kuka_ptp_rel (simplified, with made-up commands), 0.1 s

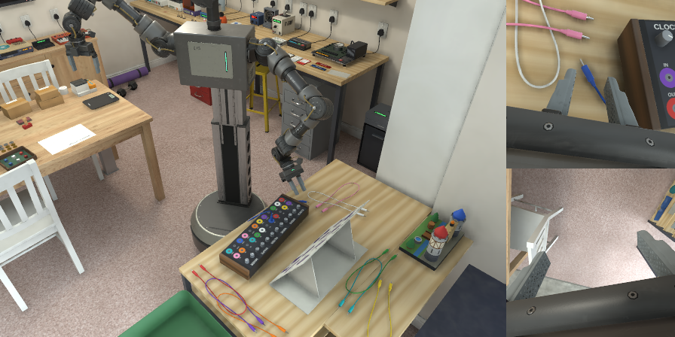R joints -4 135 8 109 -74 43 121, 372 -512 1388, 0 0 -100, 0 100 0, 110. L joints 57 52 -124 103 -36 -76 6, 381 493 857, 45 55 -71, 78 -63 0, 37. Torso joints 925. Base. Camera 1812 629 2115, -76 -20 -62, -24 97 -2

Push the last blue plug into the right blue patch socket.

R: PTP_REL {A1 0.06, A2 -0.01, A3 -0.01, A4 0.04, A5 -0.02, A6 0.00, A7 0.00}
L: PTP_REL {A1 0.43, A2 -0.32, A3 -1.07, A4 -0.49, A5 0.88, A6 0.43, A7 -0.08}
